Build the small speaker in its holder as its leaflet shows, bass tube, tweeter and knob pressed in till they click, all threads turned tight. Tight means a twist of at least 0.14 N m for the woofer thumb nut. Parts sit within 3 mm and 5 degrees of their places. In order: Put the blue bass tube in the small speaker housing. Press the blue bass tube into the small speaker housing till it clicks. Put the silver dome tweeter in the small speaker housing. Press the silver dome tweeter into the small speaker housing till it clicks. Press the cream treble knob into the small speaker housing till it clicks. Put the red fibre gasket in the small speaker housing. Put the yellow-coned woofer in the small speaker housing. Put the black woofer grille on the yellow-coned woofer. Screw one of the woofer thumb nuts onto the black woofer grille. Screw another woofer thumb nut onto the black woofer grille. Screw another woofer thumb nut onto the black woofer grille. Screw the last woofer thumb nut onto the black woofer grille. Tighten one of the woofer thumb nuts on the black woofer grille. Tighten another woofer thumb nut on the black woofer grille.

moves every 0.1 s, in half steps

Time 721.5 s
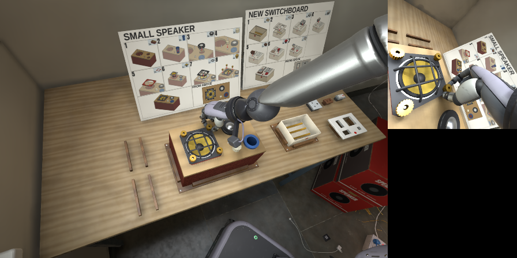C558 R523623329500600500422500562008t511525604i513554605m506537553r492536547e581517299

Rt501498499i500503500
Ri500501500
R499498498500496500500i500498500
R499498496500482500500t500498500i499499500m500499504r500499503
R498498494500470500500t501498501m500499506r500498505
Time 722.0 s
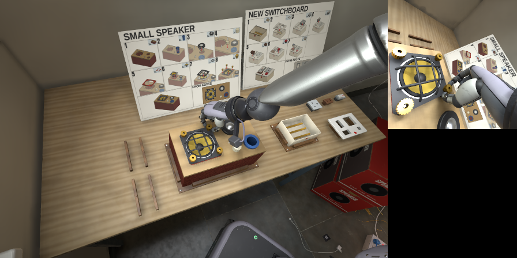C558 R523623328500600500419500558011t511523603i513555605m506537555r492535548e582517300

R498498494500462500500t501499501i500501500m500498504r500498506
R499498496500458500500i500501501m500500504r500499505
R499498498500458500500m500501504r500500504
R499498498500462500500
Rm500500502
